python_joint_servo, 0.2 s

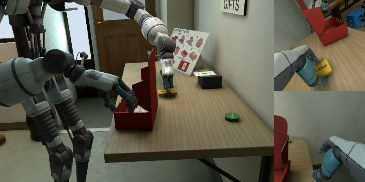R joints 6 40 -7 127 22 -57 46, 586 -259 171, 30 30 -91, 95 -15 27, 70, tips 21 12 153, 30 103 154, 5 103 154. L joints 61 65 -82 104 84 -33 -29, 556 267 29, 0 0 -100, -50 87 0, 30, tips 22 -24 153, 21 -94 155, 9 -54 83. Torso joints 551. Base. Camera 986 -904 517, -43 83 -36, 89 44 -7
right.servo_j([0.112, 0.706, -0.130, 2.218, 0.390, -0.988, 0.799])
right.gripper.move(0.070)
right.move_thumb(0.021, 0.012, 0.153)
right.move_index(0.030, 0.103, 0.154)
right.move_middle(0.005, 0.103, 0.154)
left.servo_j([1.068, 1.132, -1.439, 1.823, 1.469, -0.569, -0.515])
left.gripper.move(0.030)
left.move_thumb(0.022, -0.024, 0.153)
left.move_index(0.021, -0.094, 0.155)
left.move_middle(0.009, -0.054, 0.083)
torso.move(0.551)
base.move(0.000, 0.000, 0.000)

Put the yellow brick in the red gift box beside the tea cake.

right.servo_j([0.109, 0.707, -0.130, 2.219, 0.390, -0.986, 0.799])
right.gripper.move(0.071)
right.move_thumb(0.021, 0.011, 0.153)
left.servo_j([1.117, 1.180, -1.423, 1.920, 1.429, -0.623, -0.405])
left.gripper.move(0.015)
left.move_thumb(0.022, -0.039, 0.150)
left.move_index(0.023, -0.077, 0.152)
left.move_middle(0.009, -0.054, 0.080)
